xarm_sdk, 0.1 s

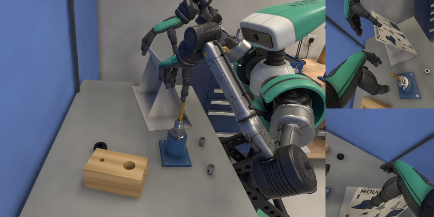R 494 52 1151, 0 0 -100, 100 0 0, 96, tips 15 -12 123, 21 106 124, 4 106 125, -13 107 122, -28 104 102. L 422 226 1100, -3 -7 -100, -52 86 -4, 66, tips 15 -6 125, 24 -87 125, 6 -87 125, -10 -40 63, -22 -40 58. Base. Camera 438 857 1392, 2 -87 -50, -99 -9 11
right.set_servo_cartesian([494.0, 51.9, 1151.1, 180.0, 0.0, 90.0])
right.set_gripper_position(850)
right.move_thumb(14.9, -12.0, 123.1)
right.move_index(21.1, 105.6, 124.2)
right.move_middle(3.9, 106.3, 125.3)
right.move_ring(-12.6, 106.7, 121.6)
right.move_little(-28.2, 104.3, 102.2)
left.set_servo_cartesian([422.0, 226.4, 1100.1, -177.6, -3.6, -149.1])
left.set_gripper_position(585)
left.move_thumb(14.9, -6.2, 124.8)
left.move_index(23.8, -87.3, 125.4)
left.move_middle(5.9, -87.2, 125.3)
left.move_ring(-10.2, -40.1, 63.0)
left.move_little(-22.0, -39.5, 57.7)
base.move(0.0, 0.0, 0.0)

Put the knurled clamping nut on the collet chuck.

right.set_servo_cartesian([494.2, 52.3, 1151.0, 180.0, 0.0, 90.0])
left.set_servo_cartesian([462.6, 233.3, 1069.0, -177.7, -6.8, -147.6])
left.set_gripper_position(620)
left.move_thumb(15.0, -3.8, 124.7)
left.move_index(23.8, -89.4, 125.3)
left.move_middle(5.8, -89.1, 125.2)
left.move_ring(-10.2, -40.1, 64.9)
left.move_little(-21.7, -39.4, 59.1)
